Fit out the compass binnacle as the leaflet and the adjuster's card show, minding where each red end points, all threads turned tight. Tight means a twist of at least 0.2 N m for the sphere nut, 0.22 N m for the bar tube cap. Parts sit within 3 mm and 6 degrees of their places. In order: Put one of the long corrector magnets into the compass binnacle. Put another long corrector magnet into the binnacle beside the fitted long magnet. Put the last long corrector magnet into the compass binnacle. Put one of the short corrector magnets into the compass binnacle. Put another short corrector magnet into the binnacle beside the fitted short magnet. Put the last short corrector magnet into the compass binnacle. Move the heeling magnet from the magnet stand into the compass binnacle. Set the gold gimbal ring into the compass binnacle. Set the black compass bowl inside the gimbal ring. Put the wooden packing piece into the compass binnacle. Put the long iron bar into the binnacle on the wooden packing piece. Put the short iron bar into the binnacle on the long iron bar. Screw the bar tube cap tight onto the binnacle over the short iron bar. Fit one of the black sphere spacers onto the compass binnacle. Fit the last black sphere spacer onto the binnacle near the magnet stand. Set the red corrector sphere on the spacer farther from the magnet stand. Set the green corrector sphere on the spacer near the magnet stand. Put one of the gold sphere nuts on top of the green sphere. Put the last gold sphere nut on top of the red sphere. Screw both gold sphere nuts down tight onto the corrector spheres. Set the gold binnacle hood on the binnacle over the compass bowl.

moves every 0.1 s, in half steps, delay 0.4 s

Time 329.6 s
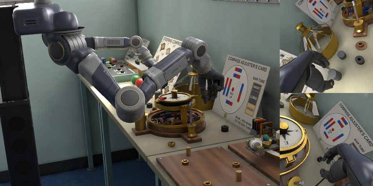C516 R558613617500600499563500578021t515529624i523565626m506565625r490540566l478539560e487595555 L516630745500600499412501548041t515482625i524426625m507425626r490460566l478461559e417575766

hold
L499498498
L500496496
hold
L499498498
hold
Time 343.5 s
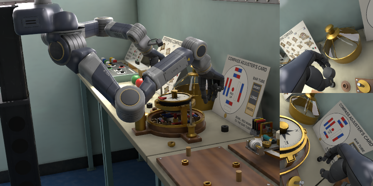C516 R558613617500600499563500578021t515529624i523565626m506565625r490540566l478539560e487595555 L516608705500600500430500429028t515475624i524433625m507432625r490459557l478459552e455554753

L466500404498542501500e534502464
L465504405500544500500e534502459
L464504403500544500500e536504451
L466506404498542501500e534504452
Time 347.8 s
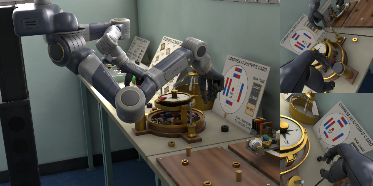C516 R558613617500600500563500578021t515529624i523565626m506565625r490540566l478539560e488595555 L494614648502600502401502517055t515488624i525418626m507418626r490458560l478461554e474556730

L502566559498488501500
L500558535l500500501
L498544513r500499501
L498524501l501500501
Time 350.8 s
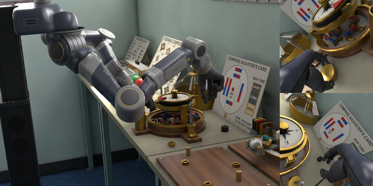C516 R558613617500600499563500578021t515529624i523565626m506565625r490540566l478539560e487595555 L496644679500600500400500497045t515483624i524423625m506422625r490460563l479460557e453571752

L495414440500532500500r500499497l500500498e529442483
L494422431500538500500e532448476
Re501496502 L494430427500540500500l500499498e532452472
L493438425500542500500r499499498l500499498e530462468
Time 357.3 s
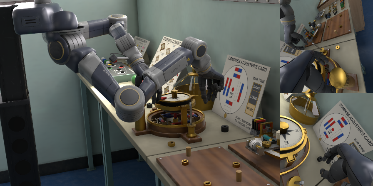C516 R558613617500600499563500578021t515529624i523565626m506565625r490540566l478539560e487595555 L502615638500600500427500569070t512498624i524413625m507413625r490460566l479461560e472552733

L485500467t507498501
L477500469t508501501
L470500476t509504501
L468500484t507507500e505500485
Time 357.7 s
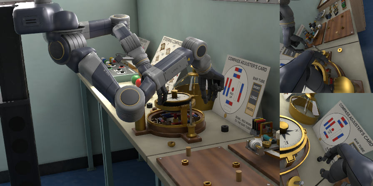C516 R558613617500600499563500578021t515529624i523565626m506565625r490540566l478539560e487595555 L508615632500600500427500569063t510491624i524413625m507413625r490460566l479461560e475552728

L477500493t505508500e502496496
Lt502510500
L492500502t500511499
Lt498511499
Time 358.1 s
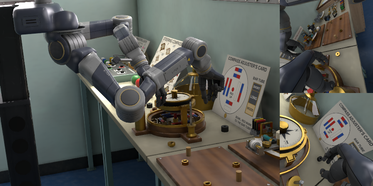C516 R558613617500600500563500578021t515529624i523565626m506565625r490540566l478539560e487595555 L505615626500600500427500569058t516486625i524413625m507413625r490460566l479461560e478553722

L493502504t496511499
Lt495512499
Lt493512499
L492502507t492512499
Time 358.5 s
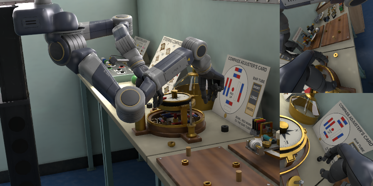C516 R558613617500600499563500578021t515529624i523565626m506565625r490540566l478539560e487595555 L503615625500600500427500569060t521488625i524413625m507413625r490460566l479461560e478552721

L482502508t491512499
L469502511t491513499
L467502519t490513499
L471502526t489511498
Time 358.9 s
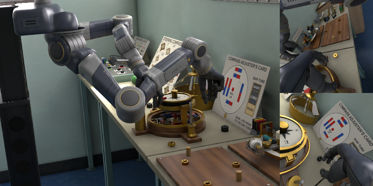C516 R558613617500600500563500578021t515529624i523565626m506565625r490540566l478539560e487595555 L502615624500600499427501568063t521491624i524413625m507413625r490460566l479461560e478552721

L477500532t489507498
L485500534t490503498e487494529
L494500534t492499499e485494530
L503500533t496495500e484494528
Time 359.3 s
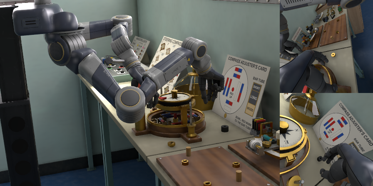C516 R558613617500600500563500578021t515529624i523565626m506565625r490540566l478539560e487595555 L498615625500600499427500568069t519497624i524413625m507413625r490460566l479461560e478552722

L508500530t499493501
L515500526t503492501
L522500517t505493501
L528500511t505494501
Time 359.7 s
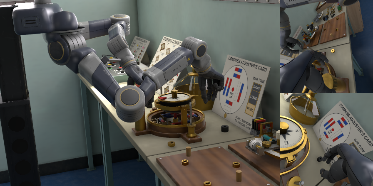C516 R558613617500600499562500578021t515529624i523565626m506565625r490540566l478539560e487595555 L495615631500600500427500568076t510504623i524413625m507413625r490460566l479461560e475552728

L529498502t504494501
L528500493t503493501
L525500483t504493501e510498482
L520500474t504492501e515498477
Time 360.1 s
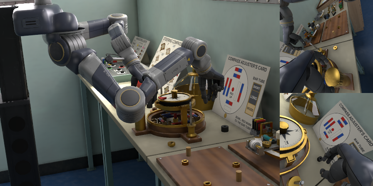C516 R558613617500600499563500578021t515529624i523565626m506565625r490540566l478539560e488595555 L499616637500600500427500569069t511497623i524413625m507413625r490460566l479461560e472551733

L509500469t505493501e514502473
L500500465t506494500e516504468
L491500466t507497500e514506473
L482498466t508500500e513502471
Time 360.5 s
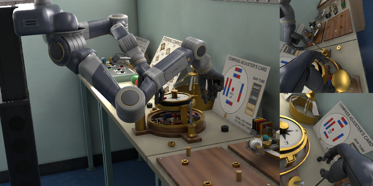C516 R558613617500600499563500578021t515529624i523565626m506565625r490540566l478539560e488595555 L504615637500600500427500569069t512497624i524413625m507413625r490460566l479461560e473551731

L472498472t508504500
L465498481t506506500
L463498489t504509500
L461502497t501509500
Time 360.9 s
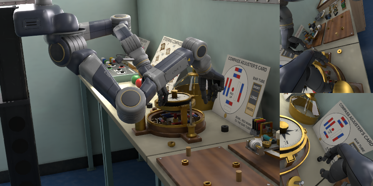C516 R558613617500600500562500578021t515529624i523565626m506565625r490540566l478539560e487595555 L508616630500600500427500569059t513487624i524413625m507413625r490460566l479461560e476551725

L463502508t499511500
L466502518t497511500
L472502523t495510500e492494518
L478502529t494508500
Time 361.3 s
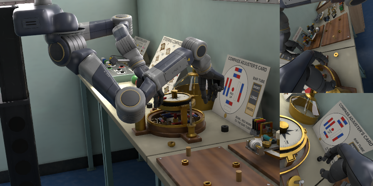C516 R558613617500600500563500578021t515529624i523565626m506565625r490540566l478539560e488595555 L502615625500600500427500569058t520486624i524413625m507413625r490460566l479461560e478552722

L489500532t493505500
L497500534t493502500
L505498532t494499500
L514500527t496497500
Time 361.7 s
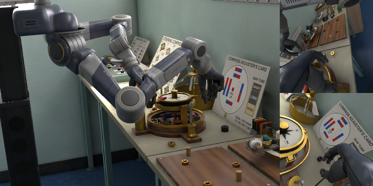C516 R558613617500600499563500578021t515529624i523565626m506565625r490540566l478539560e487595555 L496616627500600500427500569067t521495624i524413625m507413625r490460566l479461560e477552724

L521500520t498496500
L525500515t500495500
L526498505t501494500e498494501
L528498497t502494500e503494494
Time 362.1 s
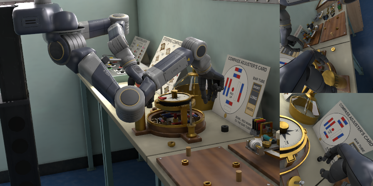C516 R558613617500600499563500578021t515529624i523565626m506565625r490540566l478539560e487595555 L495616634500600500427500568072t514500624i524413625m507413625r490460566l479461560e474551731

L526498489t502493500e508500486
L523498480t503492500e512502481
L515500470t504492500e515504475
L507500468e515504475
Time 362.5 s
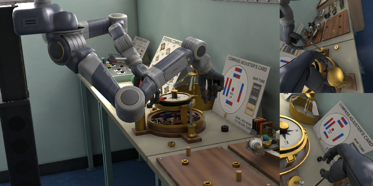C516 R558613617500600499563500578021t515529624i523565626m506565625r490540566l478539560e487595555 L501616638500600500427500569070t512499624i524413625m507413625r490460566l479461560e472551733

L496498465t506495500
L487500466t507498501
L477502469t508501501
L466502483500496500500t508504501
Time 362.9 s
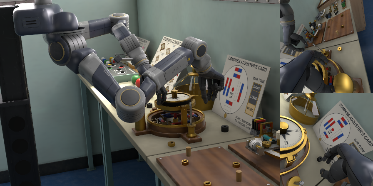C516 R558613617500600499562500578021t515529624i523565626m506565625r490540566l478539560e488595555 L507616634500600500427500569066t511494624i524413625m507413625r490460566l479461560e474551729

L437506535500484500500t506507501e487500526
L417508584498474501500t504510500e466500564
L435510575501480502500t499526502e472504551
L470506548t491542504e488498523
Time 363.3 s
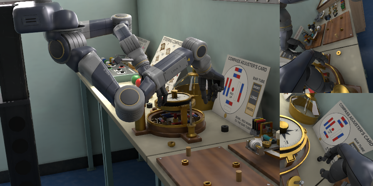C516 R558613617500600499563500578021t515529624i523565626m506565625r490540566l478539560e487594555 L506615627500600500427500569057t514485624i524413625m507413625r490460566l479461560e477551723

Lt489527499
Lt492504499
Lt493493500
Lt496489501
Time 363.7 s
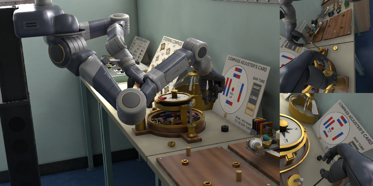C516 R559613615500600500563500578021t515529624i523565626m506565625r490540566l478539560e488596555 L495616634500600498420501560043t533471621i524413625m507413625r490460566l479461560e473551731

L496498498
L496498498
hold
L497500499
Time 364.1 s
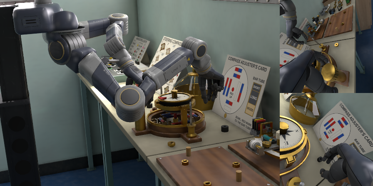C516 R558613618500600499562501578021t515529624i523565626m506565625r490540566l478539560e487595555 L494617639500600500419500558075t517503624i524413625m507413625r490460566l479461560e473551732

hold
hold
Lt500499500i500502500m500502500
L497500502t500496500i500505500m500505500
